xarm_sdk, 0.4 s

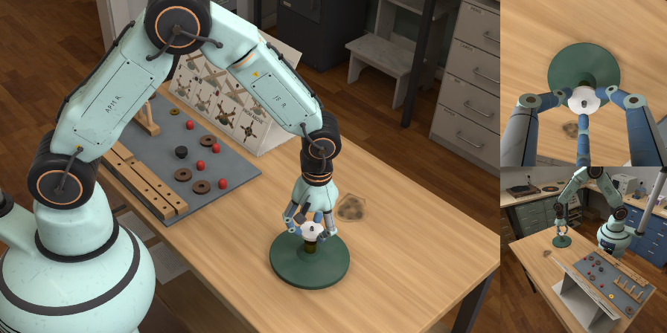R 292 -371 99, 0 0 -100, 33 94 0, 44, tips 0 -28 146, 25 14 146, -29 17 146. Base. Camera -504 -771 1039, 62 44 -65, 57 -82 -1
arm.set_servo_cartesian([291.5, -371.4, 99.4, -180.0, -0.2, 160.7])
arm.set_gripper_position(265)
arm.move_thumb(0.0, -28.2, 146.0)
arm.move_index(24.9, 14.4, 146.4)
arm.move_middle(-29.2, 16.5, 145.7)
base.move(0.0, 0.0, 0.0)

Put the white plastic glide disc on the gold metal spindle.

arm.set_servo_cartesian([291.7, -371.6, 75.5, -180.0, -0.2, 160.7])
arm.set_gripper_position(177)
arm.move_thumb(0.0, -24.7, 144.5)
arm.move_index(19.7, 11.3, 144.2)
arm.move_middle(-23.1, 13.0, 144.2)
base.move(-0.1, -0.1, 0.0)
